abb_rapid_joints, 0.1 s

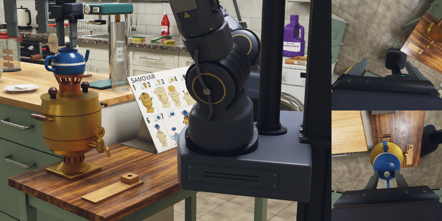R joints 6 47 33 50 -42 95 132, 604 -210 1138, 0 0 -100, -91 40 0, 45. L joints -9 16 1 78 -20 90 10, 461 244 1214, 0 0 -100, 0 -100 0, 110. Torso joints 577. Base. Camera -104 1183 1289, 26 -94 -23, -96 -27 0
T_ROB_R: MoveAbsJ [6.2,46.8,33.0,49.8,-42.4,94.7,131.7], vmax, fine, tool0;
T_ROB_R: g_MoveTo 45.3;
T_ROB_L: MoveAbsJ [-9.0,15.8,0.7,77.7,-19.9,90.0,10.3], vmax, fine, tool0;
T_ROB_L: g_MoveTo 110.0;
Set_torso [577.1];
Set_base [0.0,0.0,0.0];

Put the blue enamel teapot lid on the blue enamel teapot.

T_ROB_R: MoveAbsJ [5.8,46.5,32.9,48.9,-42.2,95.6,131.4], vmax, fine, tool0;
